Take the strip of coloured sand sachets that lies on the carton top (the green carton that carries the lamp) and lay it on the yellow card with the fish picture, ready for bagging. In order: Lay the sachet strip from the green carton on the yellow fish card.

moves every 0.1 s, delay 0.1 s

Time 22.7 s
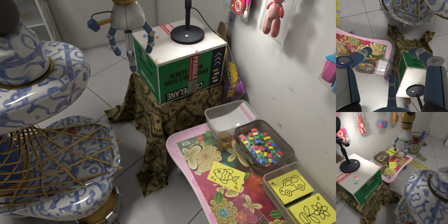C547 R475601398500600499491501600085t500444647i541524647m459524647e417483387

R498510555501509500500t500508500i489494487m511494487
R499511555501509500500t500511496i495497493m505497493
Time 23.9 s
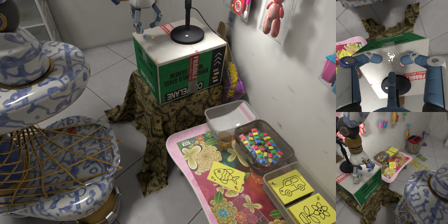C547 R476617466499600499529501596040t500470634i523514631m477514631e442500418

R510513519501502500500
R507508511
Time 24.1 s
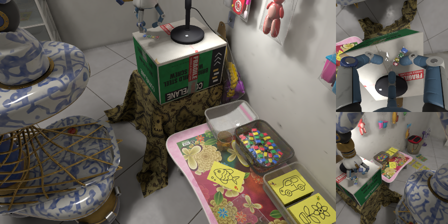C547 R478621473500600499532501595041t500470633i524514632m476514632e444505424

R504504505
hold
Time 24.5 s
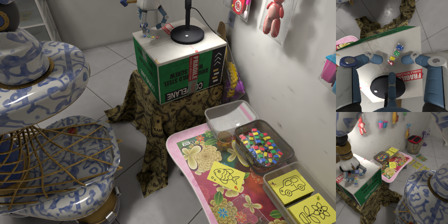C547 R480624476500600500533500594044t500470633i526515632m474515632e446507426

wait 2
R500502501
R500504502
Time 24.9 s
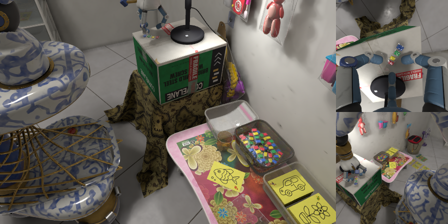C547 R480624476500600500533500594044t500470633i526515632m474515632e446507426

R500505502
R501505502
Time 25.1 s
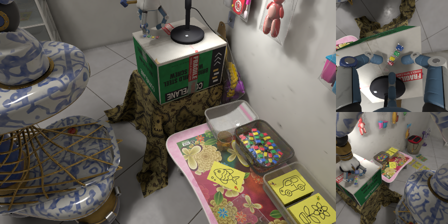C547 R480625477500600500533500594044t500470633i526515632m474515632e447508426

R501505502
R501505503
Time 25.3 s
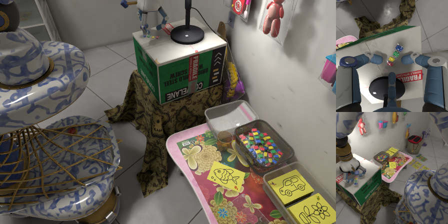C547 R481625477500600500533500594044t500470633i526515632m474515632e447509427

R501505503
R501505503
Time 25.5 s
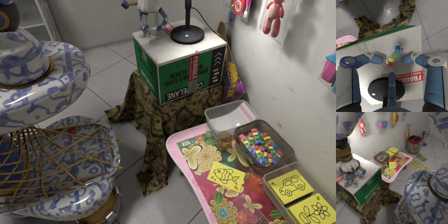C547 R481627478499600500533500594044t500470633i526515632m474515632e448510428

R500505502
R500505502
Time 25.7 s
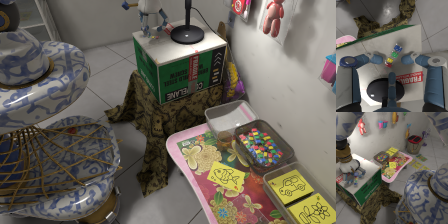C547 R481628479500600500533500594044t500470633i526515632m474515632e448511428

R500505502500500499500
R501505503
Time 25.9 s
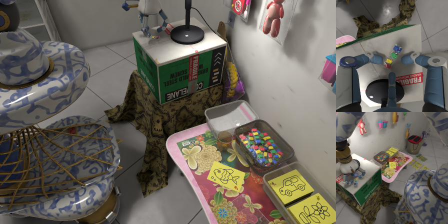C547 R481629479500600500533500594044t500470633i526515632m474515632e448511429

R501505503
R501505502
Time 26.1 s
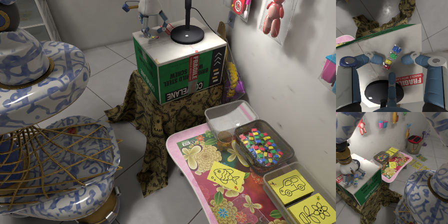C547 R481630480500600500533500594044t500470633i526515632m474515632e448513430

R500505501
R500505501
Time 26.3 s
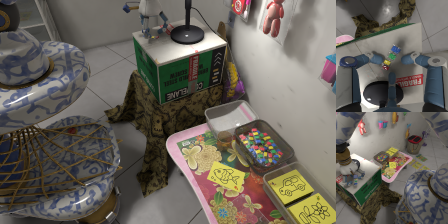C547 R481631480500600500533500594044t500470633i526515632m474515632e448513430

R500504501
R500503500
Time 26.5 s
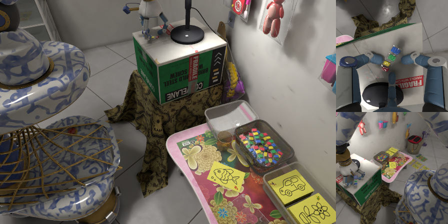C547 R481633480500600500533500594044t500470633i526515632m474515632e449514431

R500503500
R500504500
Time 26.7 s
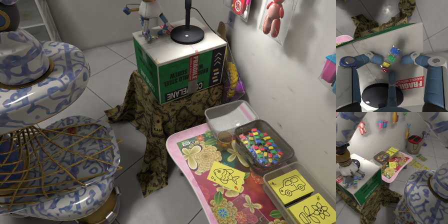C547 R481633480500600500533500594044t500470633i526515632m474515632e449514431

R500504500
R500500500
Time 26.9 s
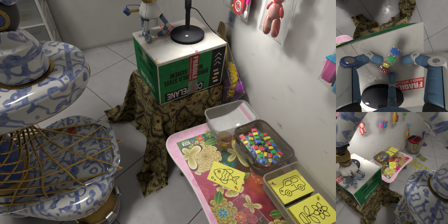C547 R481634480501600500533500594043t500470632i526515632m474515632e449514431

hold
R500500500
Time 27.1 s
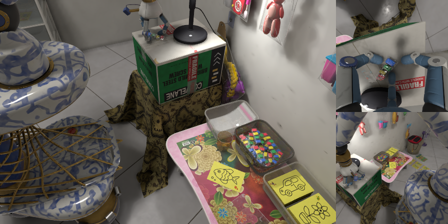C547 R481634480500600500533500594043t500470632i526515632m474515632e449514431

R500500500
Ri501500501m500500501
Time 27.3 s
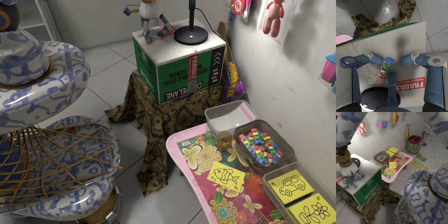C547 R481634480500600500533500594043t500470632i526515632m474515632e449514431

hold
Ri500500501m499500501
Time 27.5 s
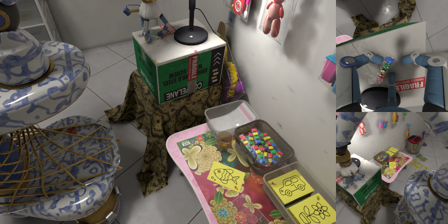C547 R481634480500600500533500594043t500470632i526515632m474515632e449514431

hold
R500500500i500501501
